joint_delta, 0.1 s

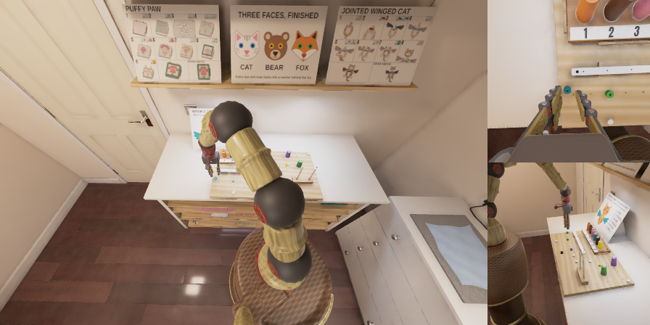R joints -2 27 32 85 -1 37 34, 628 23 955, -1 -1 -100, -51 -86 1, 31. Torso joints 328. Base. Camera 44 156 1812, 52 -31 -80, -50 -87 0

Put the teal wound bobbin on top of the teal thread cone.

R496508506499507486499500 B500500500
